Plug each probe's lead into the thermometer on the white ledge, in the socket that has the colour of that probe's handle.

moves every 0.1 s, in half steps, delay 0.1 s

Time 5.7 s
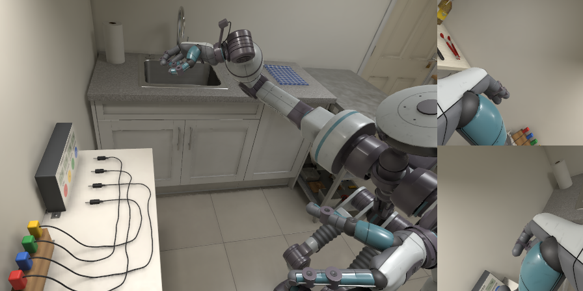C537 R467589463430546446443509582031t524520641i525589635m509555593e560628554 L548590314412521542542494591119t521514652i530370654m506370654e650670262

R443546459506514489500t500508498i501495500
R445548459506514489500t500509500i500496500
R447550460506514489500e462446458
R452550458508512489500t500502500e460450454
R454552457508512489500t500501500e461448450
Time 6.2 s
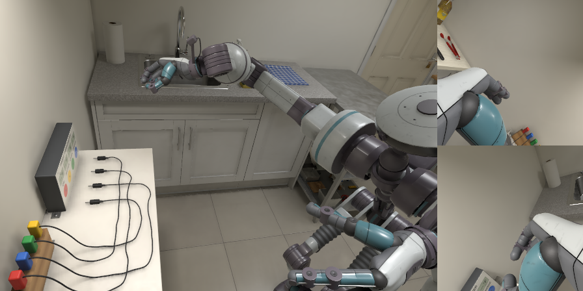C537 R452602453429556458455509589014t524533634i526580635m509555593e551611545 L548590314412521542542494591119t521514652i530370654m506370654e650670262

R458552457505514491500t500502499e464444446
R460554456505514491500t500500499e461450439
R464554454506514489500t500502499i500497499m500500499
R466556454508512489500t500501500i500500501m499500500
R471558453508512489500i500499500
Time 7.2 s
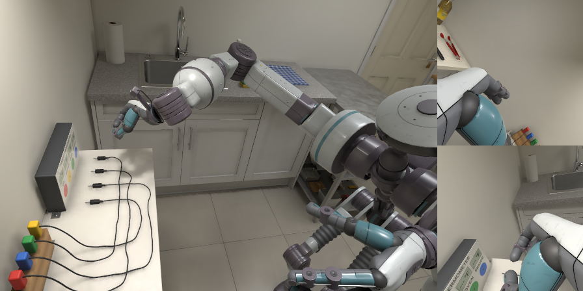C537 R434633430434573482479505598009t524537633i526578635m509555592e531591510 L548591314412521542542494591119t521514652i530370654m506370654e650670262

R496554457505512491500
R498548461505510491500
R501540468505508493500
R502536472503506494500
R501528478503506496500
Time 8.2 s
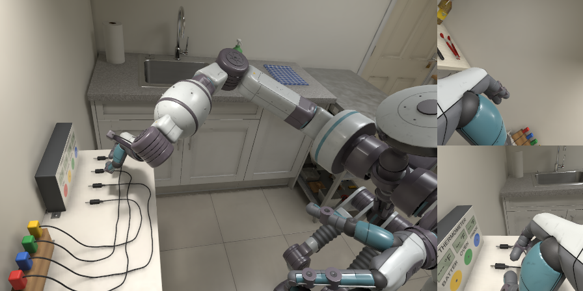C537 R433652416441581496492500600009t524537633i526579635m508555593e521590486 L548591314412521542542494591119t521514652i530370654m506370654e650670262

R493518495e493514493
R485538490
R479554489
R478556487
R478556487
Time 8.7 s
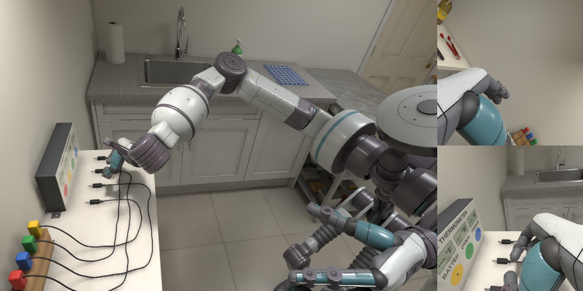C537 R430658414441581496492500600009t524537633i526579635m508555593e520593484 L548591314412521542542494591119t521514652i530370654m506370654e650670262

R478552487498502500500
R479544491
R483534493500500500500
R490518497
hold
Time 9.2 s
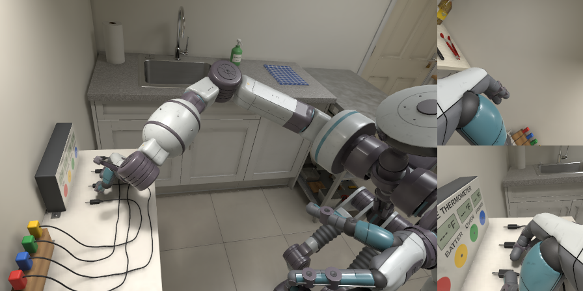C537 R425671411442581496493500600009t524537633i526579635m508555593e516599477 L548591314412521542542494591119t521514652i530370654m506370654e650670262

R500498500
hold
R500502500
R500506500
R498510500500498502500
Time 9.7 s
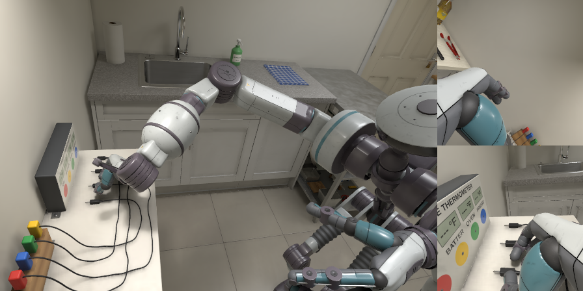C537 R424672411441581496493500600009t524537633i526579635m508555593e516599476 L548590314412521542542494591119t521514652i530370654m506370654e650670262

R498510500
R500510500500498500500
R500508502
R499508504
R497508506
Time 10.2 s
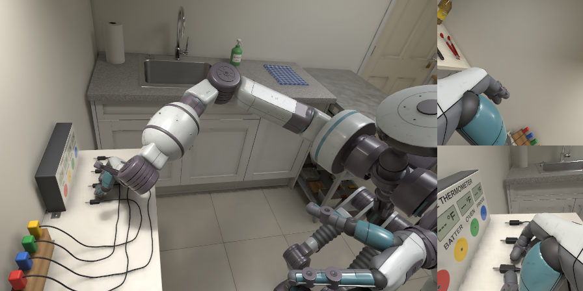C537 R424674411441581495492500600009t524537633i526579635m508555593e516600477 L548591314412521542542494591119t521514652i530370654m506370654e650670262

R497510506
R497510506
R497510506
R500500500
hold
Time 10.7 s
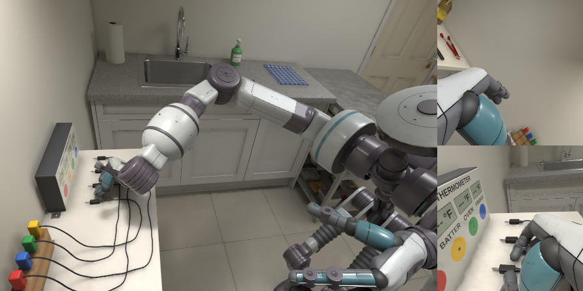C537 R424676412441580495491500600009t525537633i526579635m508555593e516601477 L549590314412521542542494591119t521514652i530370654m506370654e650670262

Rt499500500
hold
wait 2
Rt499503500i500496500
Rt500505500i501495500
hold
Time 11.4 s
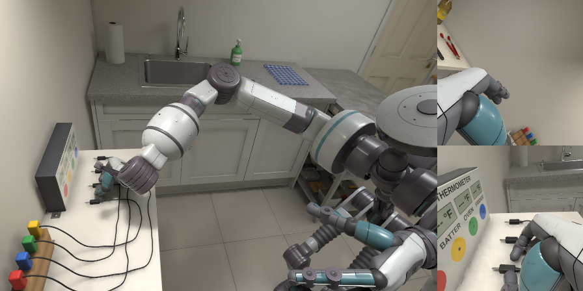C537 R424675412441581495492500600009t524537633i526579635m508555593e516601477 L548590314412521542542494591119t521514652i530370654m506370654e650670262

Ri501495500
Rt500502500i500495500
Ri500495500
Rt500498500i500499500
Rt500504498i501495497m500500498
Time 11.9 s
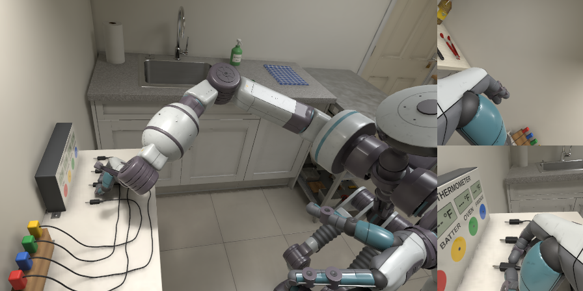C537 R424675412441581495492500600001t525542633i527572636m508555593e516601477 L548590314412521542542494591119t521514652i530370654m506370654e650670262

Rt501510495i502490494m500499496
Rt501509496i502491495
Rt500507498i501493497m500500496
Rm501500496
Rm501500496
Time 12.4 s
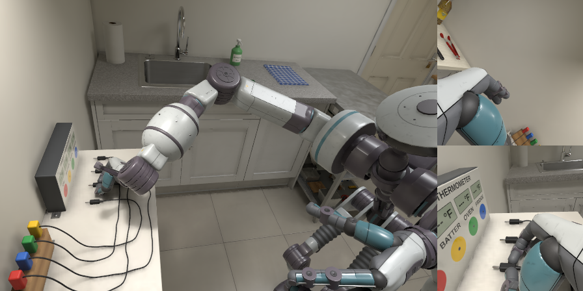C537 R424676412441581495492500600000t525543632i528570635m508554589e516601477 L548591314412521542542494591119t521514652i530370654m506370654e650670262

Rt501507497m500500496
hold
R499492504m500500496
R496478512
R492466525m500500496
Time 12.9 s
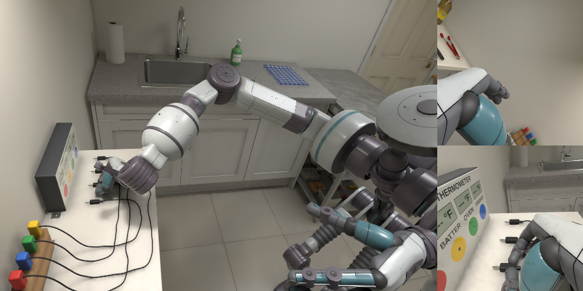C537 R424675412441581495492500600000t524543633i527570635m509554583e516600477 L548591314412521542542494591119t521514652i530370654m506370654e650670262

R486462540500502500500
R480466554
R475476561500502502500m500502498
R474484563
R472486563
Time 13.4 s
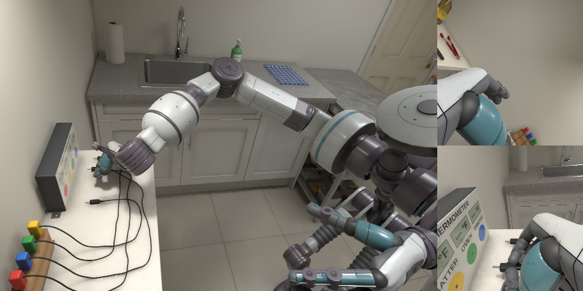C537 R419667423441581496493500600000t524543633i527570635m509555579e519598486 L548590314412521542542494591119t521514652i530370654m506370654e650670262

R467490558500502500500
R462494553
R460496538
R466500525
R476502513i502492496
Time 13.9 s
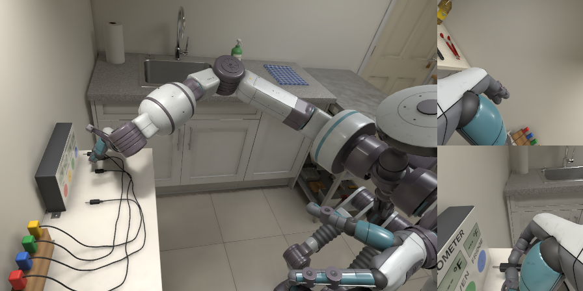C537 R410664438441581496494500600000t524543633i527570635m509556578e520599492 L548590314412521542542494591119t521514652i530370654m506370654e650670262

R490500502500500502500
hold
Ri501493496
hold
hold
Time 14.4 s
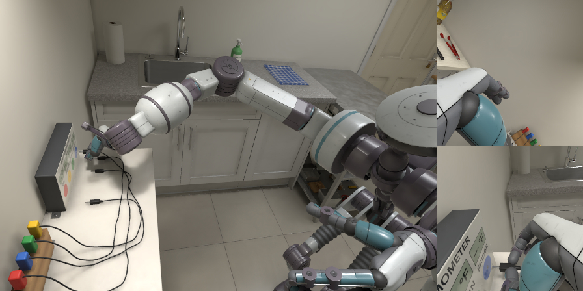C537 R407664439440580496494500600000t524543633i528570635m509556578e520599491 L548590314412521542542494591119t521514652i530370654m506370654e650670262

hold
hold
R496502499
R492502499500500498500
R488502498
R486500496
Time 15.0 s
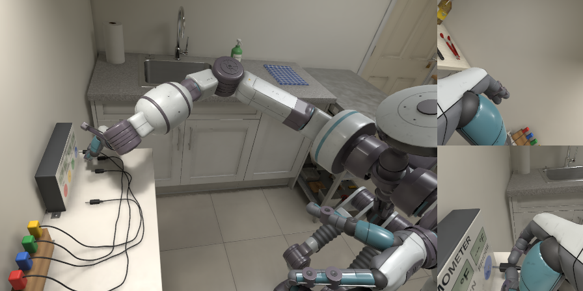C537 R407665439441581496494500600000t524543633i528570635m509556578e520599491 L548590314412521542542494591119t521514652i530370654m506370654e650670262

R488498496
R490498497
R494500499
Ri501492496
Rt501509496i501490495
